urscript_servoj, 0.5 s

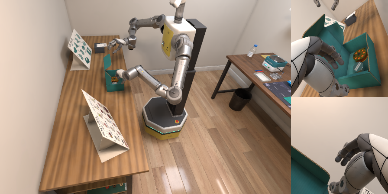R joints 43 63 -74 130 -42 -56 105, 582 -119 291, 73 31 -61, 56 24 79, 47, tips 13 19 134, 26 81 135, 7 82 136, -11 43 71. L joints 26 57 -37 127 69 -46 -12, 545 149 160, 17 -25 -95, -36 89 -30, 45, tips 14 -20 134, 26 -82 136, 7 -81 135, -11 -43 72. Torso joints 745. Base. Camera 654 1252 1022, -21 -69 -69, -97 24 6
servoj([0.7444, 1.1033, -1.2986, 2.2637, -0.7299, -0.9695, 1.8307]) # right
rq_move(140) # right
set_thumb([0.013, 0.019, 0.134]) # right
set_index([0.026, 0.081, 0.135]) # right
set_middle([0.007, 0.082, 0.136]) # right
set_ring([-0.011, 0.043, 0.071]) # right
servoj([0.4473, 0.9961, -0.6489, 2.2154, 1.1958, -0.7948, -0.2102]) # left
rq_move(143) # left
set_thumb([0.014, -0.020, 0.134]) # left
set_index([0.026, -0.082, 0.136]) # left
set_middle([0.007, -0.081, 0.135]) # left
set_ring([-0.011, -0.043, 0.072]) # left
set_torso([0.745])
set_base([0.000, 0.000, 0.0000])

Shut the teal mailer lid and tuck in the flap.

servoj([0.8130, 1.4248, -1.2006, 2.0220, -0.7181, -0.0974, 2.1338]) # right
rq_move(141) # right
set_thumb([0.013, 0.020, 0.134]) # right
set_middle([0.007, 0.082, 0.135]) # right
servoj([0.5766, 1.0308, -0.6148, 2.2190, 1.2053, -0.9627, 0.0227]) # left
rq_move(144) # left
